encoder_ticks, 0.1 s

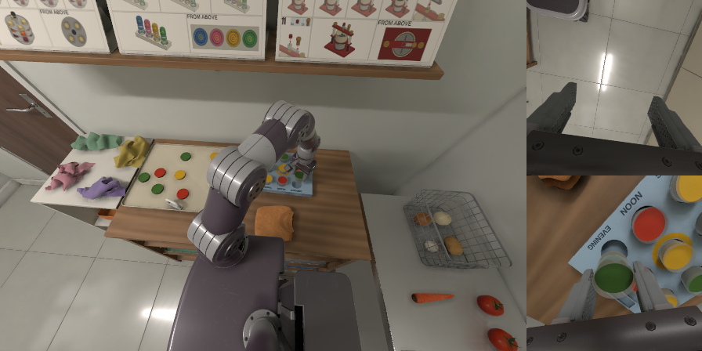R joints 125 35 38 72 0 33 4, -190 -550 117, -1 -1 -100, 78 -63 0, 49. L joints 43 17 33 100 0 31 -43, 321 432 192, 0 0 -100, 0 100 0, 94. Torso joints 810. Base. Head -86 57. Camera -56 -70 842, 4 -54 -84, -100 -7 0
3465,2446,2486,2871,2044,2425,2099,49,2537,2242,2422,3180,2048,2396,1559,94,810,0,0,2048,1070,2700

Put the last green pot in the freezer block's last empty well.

3465,2450,2485,2869,2047,2429,2089,43,2537,2242,2422,3180,2048,2396,1559,94,810,0,0,2048,1072,2700
